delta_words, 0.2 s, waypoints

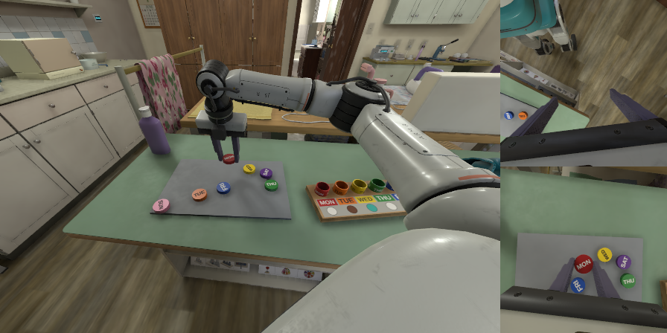R -72 339 452, 2 97 23, 99 1 -15, 44. L -392 180 39, 0 100 0, -85 0 -52, 128. Head -32 40. Camera 1363, 0 64 77, 100 0 0

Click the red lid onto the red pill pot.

R right 53 down 1 near 18 tipnear 1 cw 8 close 6 L right 0 tipaway 0 E501501
